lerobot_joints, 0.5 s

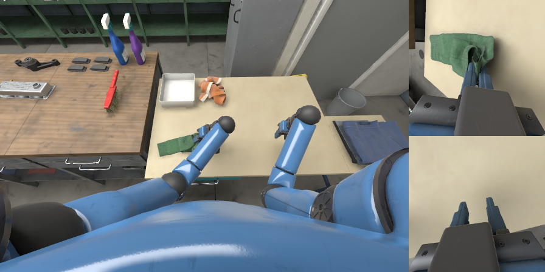R joints 29 8 111 3 -110 -16, 454 -406 901, 17 -3 -99, -19 -98 0, 35. L joints -42 24 72 -34 -112 35, 481 11 851, 13 57 -81, 6 -82 -57, 8. Torso joints 688. Base. Camera 95 -4 1596, 48 -3 -88, -6 -100 0
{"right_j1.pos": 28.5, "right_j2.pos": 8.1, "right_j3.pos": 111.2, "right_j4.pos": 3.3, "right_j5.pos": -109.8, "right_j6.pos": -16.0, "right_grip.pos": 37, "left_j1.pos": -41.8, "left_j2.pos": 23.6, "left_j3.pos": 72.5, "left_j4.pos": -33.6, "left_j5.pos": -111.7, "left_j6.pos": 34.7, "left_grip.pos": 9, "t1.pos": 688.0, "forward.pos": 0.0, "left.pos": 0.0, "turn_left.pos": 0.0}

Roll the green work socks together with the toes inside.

{"right_j1.pos": 28.6, "right_j2.pos": 8.1, "right_j3.pos": 111.2, "right_j4.pos": 3.3, "right_j5.pos": -109.8, "right_j6.pos": -16.0, "right_grip.pos": 37, "left_j1.pos": -41.7, "left_j2.pos": 23.7, "left_j3.pos": 72.2, "left_j4.pos": -33.5, "left_j5.pos": -111.6, "left_j6.pos": 34.8, "left_grip.pos": 22, "t1.pos": 688.0, "forward.pos": 0.1, "left.pos": 0.0, "turn_left.pos": 0.0}
